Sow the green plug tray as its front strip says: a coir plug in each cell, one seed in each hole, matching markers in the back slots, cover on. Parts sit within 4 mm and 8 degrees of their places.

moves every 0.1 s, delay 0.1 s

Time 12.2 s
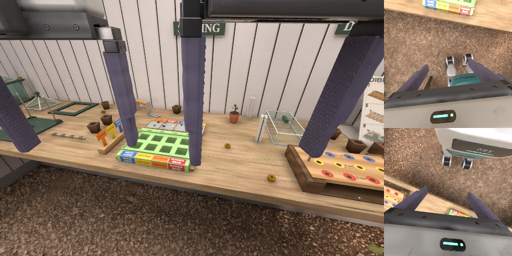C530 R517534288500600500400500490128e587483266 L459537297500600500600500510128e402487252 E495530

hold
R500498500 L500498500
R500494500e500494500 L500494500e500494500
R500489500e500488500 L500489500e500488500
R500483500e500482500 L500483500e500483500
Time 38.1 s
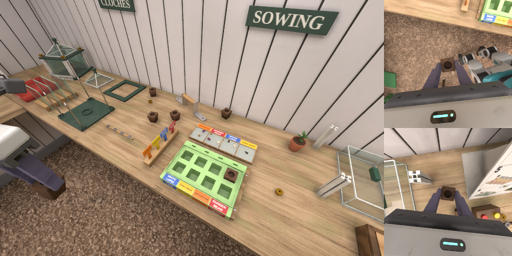C546 R702623287520596519568500427043e636547222 L416590289500600500598500481043e362534239 E500546

R498440500
R486444501500499501500
R471452502
R455469504499498500500
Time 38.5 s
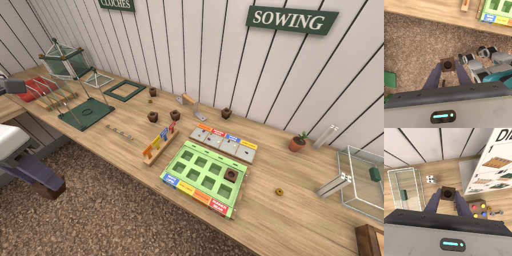C546 R698602287520596520569501428043e636547219 L416590289500600500598500481043e362534239 E500546

R443487506499497500500
R437497506499496501500
R435500506500496502500e495509483
R435502506500496502500e496509488
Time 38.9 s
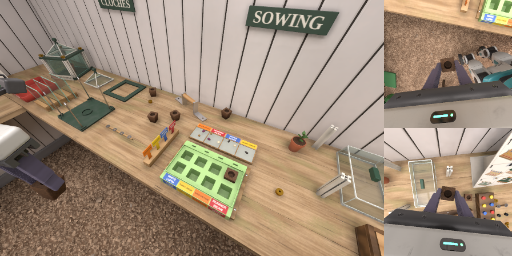C546 R674595290520596520572499430043e634549210 L416590289500600500598500481043e362534239 E500546

R435502506500496502500e497506492
R434502506499496501500e499502497
R434502506499497501500e501499503
R434502507499497502500e503497508
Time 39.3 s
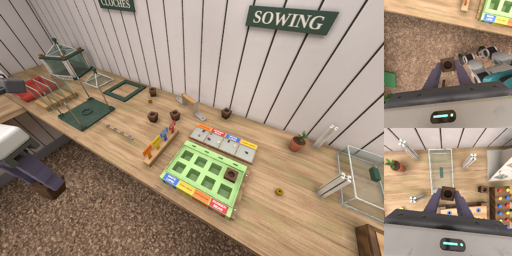C546 R644595293520596521575499434043e633552207 L416590289500600500598500481043e362534239 E500546

R434502506499496502500e504495514
R434502506500496502500e505492519
R434502506500496502500e506489526
R434502506499496501500
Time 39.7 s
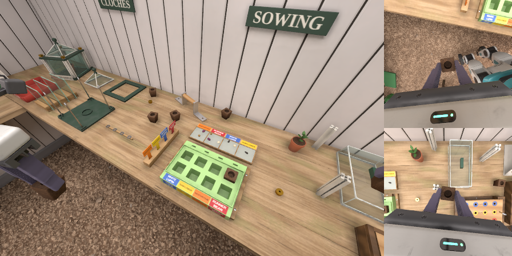C546 R616595295518596522578500438043e635548215 L416590289500600500598500481043e362534239 E500546

R434502505499496501500
R435502505499496501500
R435501505499496502500
R435501505499497502500
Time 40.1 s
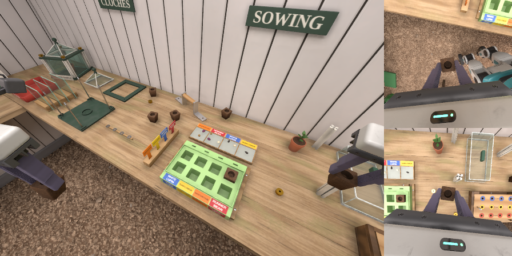C546 R592595298517596523581499442043e636542230 L416590289500600500598500481043e362534239 E500546

R435501505499497501500e481470571
R435501505500496501500
R436501505500496501500
R435502505499497501500
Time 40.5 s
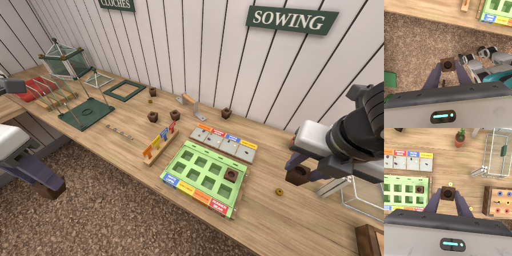C546 R561595300516596524584500446043e624527268 L416590289500600500598500481043e362534239 E500546

R435501506499497501500e445481560
R438505505499497501500e443486550
R442511504500497501500e445495541
R455524503500497501500e455507531
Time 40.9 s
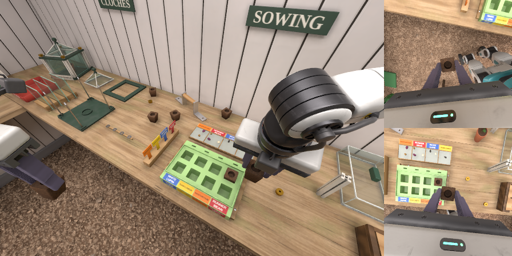C546 R537597302515596524586499449043e605522287 L416590289500600500598500481043e362534239 E500546

R471537502500498501500
R486544501
R496544500
R500535500
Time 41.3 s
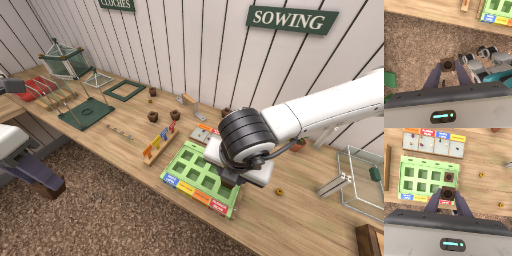C546 R526615303514596524587500451043e589531298 L416590289500600500598500481043e362534239 E500546

R500524500
R500512500
R500504500
hold
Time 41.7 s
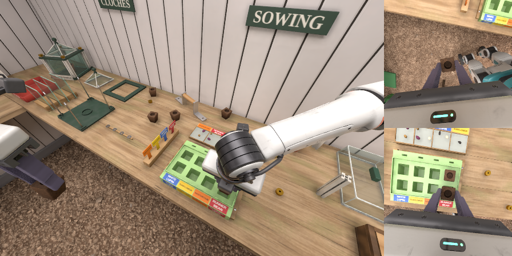C546 R526621303513596524587500451043e588535299 L416590289500600500598500481043e362534239 E500546

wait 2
R501504500
R502509501500499500500
R502517502e499506501
R501522502
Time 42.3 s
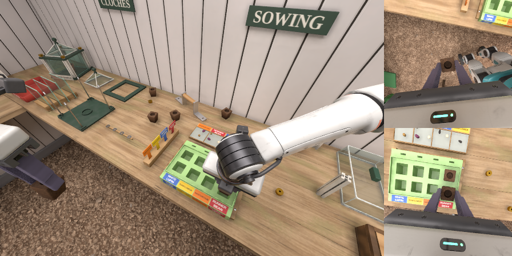C546 R527624304513596524588500452043e588536299 L416590289500600500598500481043e362534239 E500546

R501523501
R500521500
R500514500
R500507499500500500510
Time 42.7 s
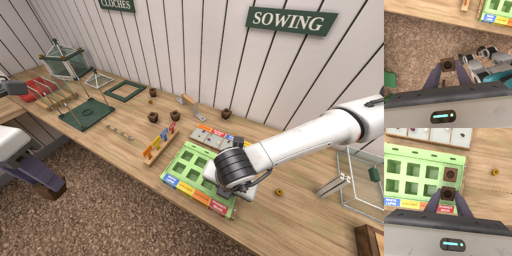C546 R527635304513596524588500452043e587543300 L416591289500600500598500481043e362534238 E500546

R500502500500500500505
hold
hold
hold
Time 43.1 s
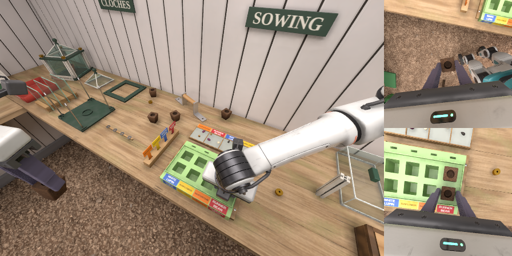C546 R527635304513596524588500452049e587543300 L416591289500600500598500481043e362534238 E500546

hold
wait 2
R500497499493500504500
R500494499486500507500
R500492500484500509500
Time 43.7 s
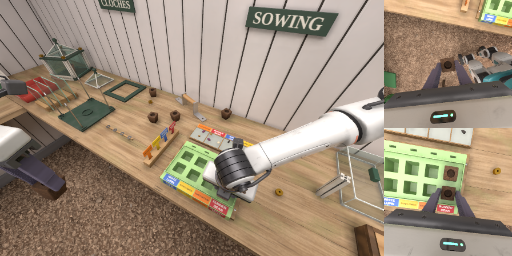C546 R527635304510598517588500452048e592543298 L416591289500600500598500481043e362534238 E500546

R499492499485500509500
R499495500491500506500
R499498500
hold
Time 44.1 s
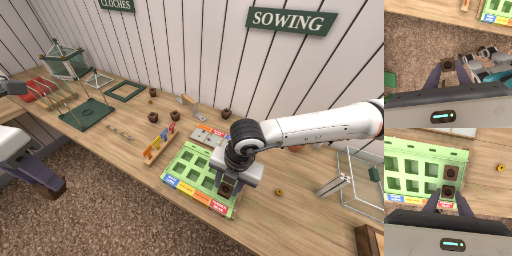C546 R527632304500600500588500452048e598542295 L416591289500600500598500481043e362534238 E500546

hold
hold
R501500500500500500479
hold
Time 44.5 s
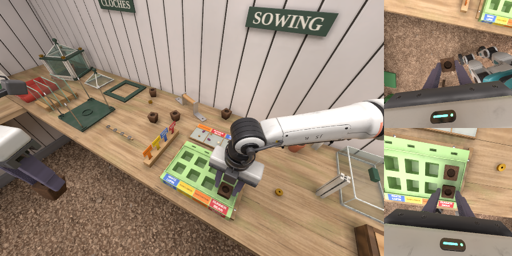C546 R527632304500600500588500452048e598542295 L416591289500600500598500481043e362534238 E500546

R500500500
hold
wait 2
R500501500
R500502500
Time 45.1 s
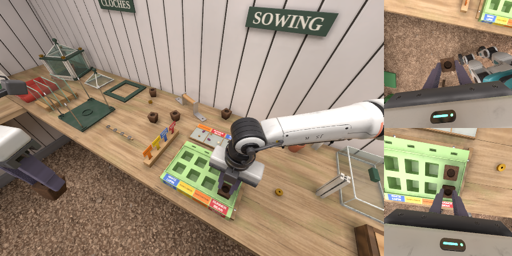C546 R527632304500600500588500452027e598543295 L416591289500600500598500481043e362534239 E500546

R500505500
R500508500
R500511499
R500514500
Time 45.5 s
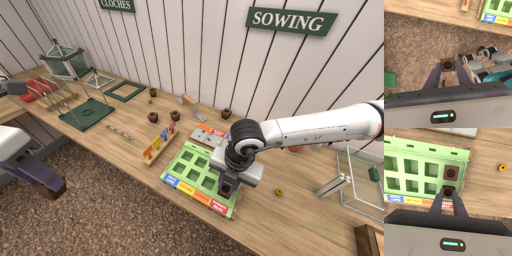C546 R527633304500600500588500452027e598543295 L416591290500600500598500481043e362534239 E500546

R500514500
hold
hold
hold
R501507500
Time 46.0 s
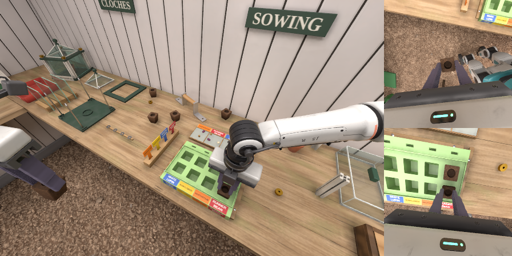C546 R527634304500600500588500452027e598544295 L416591290500600500598500481043e362535239 E500546

R501497500e501495500
R501474499e505482497
R503450498e509471493
R518445495500503500500
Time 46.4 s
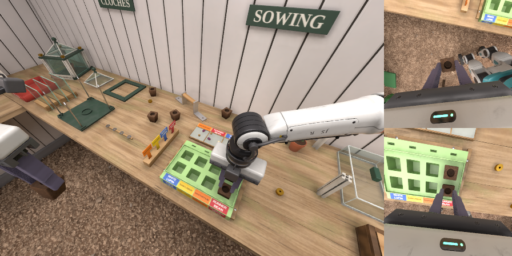C546 R527622303500600500588500452027e600536293 L416590289500600500598500481043e362534239 E500546

R535453491500507500500
R549468487499510500500
R557480485499512500500
R561486484499513499500
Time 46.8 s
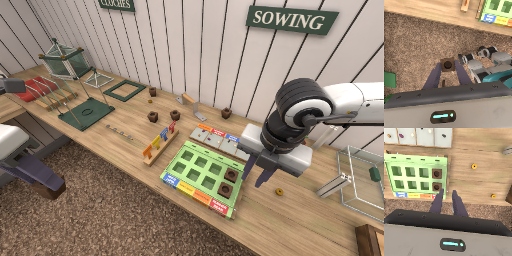C546 R543607299499600500582501442027e613530282 L416590289500600500598500481043e362534238 E500546

R562488484499513499500
R562488484499513499500
R559488484500512499500
R546491487500509499500
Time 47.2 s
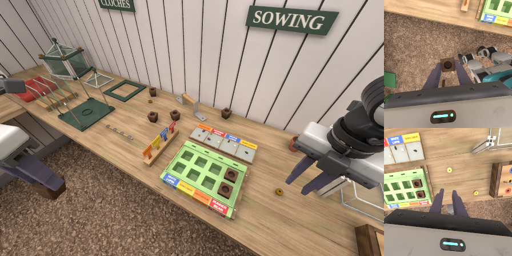C546 R569602293499600500569501428027e631535255 L416590289500600500598500481043e362534238 E500546

R531495491499506499500
R516498496
hold
R501500500500501499500
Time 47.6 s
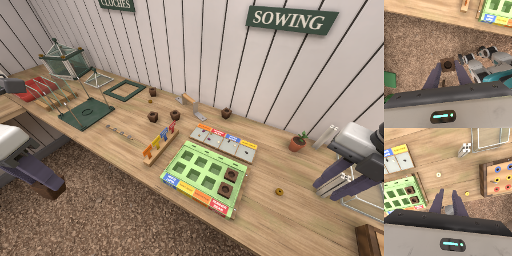C546 R581599289499600500564500423027e636539239 L416590289500600500598500481043e362534239 E500546

hold
hold
B499500501
B492500508
B480500521
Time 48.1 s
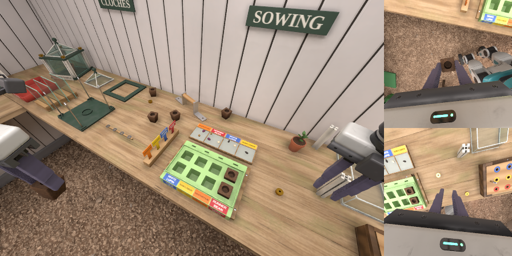C546 R581599289500600500563500423027e636539239 L416590289500600500598500481043e362534238 E500546

R499500499 B466499536
L499499496501499500500 B454498548
B445497557
B441497562
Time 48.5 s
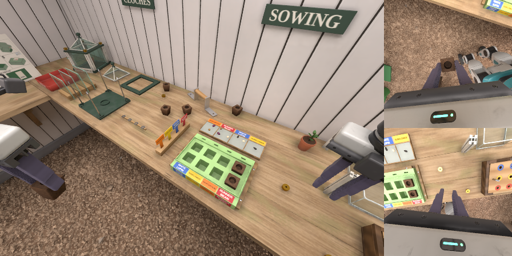C546 R581600290500600500563500423027e635539239 L416590289500600500598500482043e361534231 E500546

B441496563
L500500500 B444497560
R500500501 B450497553
R500500501 B460498543
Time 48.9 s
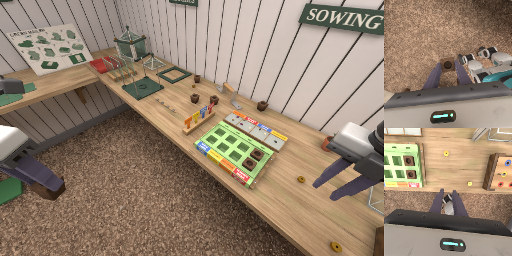C546 R581600290500600500563500423027e635539240 L416590289500600500598500482043e362535233 E500546

B473499529
R501501501 L501501503 B488500514
R501501501 B502500507
B513500511
